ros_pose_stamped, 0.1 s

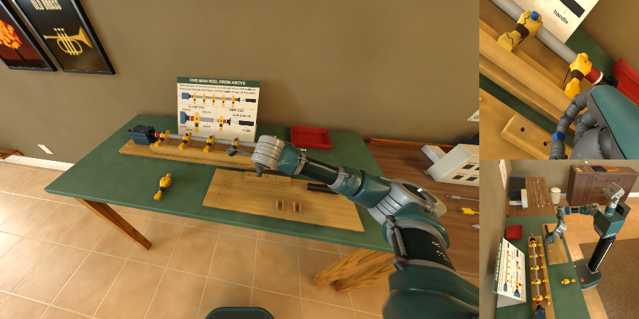R 555 -86 59, 0 0 -100, 98 -18 0, 1, tips 18 36 106, 19 59 108, 6 45 62, -10 43 56, -22 42 51. Base. Head 0 44. Camera 144 -11 530, 71 0 -70, 0 -100 -1
pose: {position: {x: 0.5552, y: -0.0861, z: 0.0589}, orientation: {x: -0.768, y: -0.640, z: 0.000, w: 0.001}}
gripper: {position: 0.0010}
thumb: {thumb_x: 0.0180, thumb_y: 0.0362, thumb_z: 0.1059}
index: {index_x: 0.0191, index_y: 0.0591, index_z: 0.1081}
middle: {middle_x: 0.0065, middle_y: 0.0453, middle_z: 0.0624}
ring: {ring_x: -0.0100, ring_y: 0.0426, ring_z: 0.0557}
little: {little_x: -0.0218, little_y: 0.0416, little_z: 0.0509}
base: {forward: 0.0000, left: 0.0000, turn_left: 0.000}
head: {pan: -0.002, tilt: 0.768}

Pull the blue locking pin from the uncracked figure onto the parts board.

pose: {position: {x: 0.5548, y: -0.0864, z: 0.0534}, orientation: {x: -0.768, y: -0.640, z: 0.000, w: 0.001}}
gripper: {position: 0.0005}
thumb: {thumb_x: 0.0189, thumb_y: 0.0435, thumb_z: 0.1027}
index: {index_x: 0.0202, index_y: 0.0511, index_z: 0.1040}
middle: {middle_x: 0.0065, middle_y: 0.0445, middle_z: 0.0629}
ring: {ring_x: -0.0102, ring_y: 0.0428, ring_z: 0.0554}
little: {little_x: -0.0214, little_y: 0.0416, little_z: 0.0509}
base: {forward: -0.0001, left: 0.0000, turn_left: 0.000}
